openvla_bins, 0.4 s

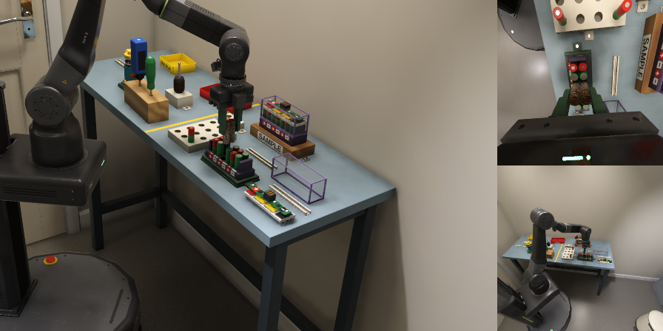R -51 -101 1624, -7 87 50, 80 -24 54, 36. Base. Camera 849, 7 -86 -50

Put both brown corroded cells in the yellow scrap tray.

116 70 152 128 128 128 81 128 128 128
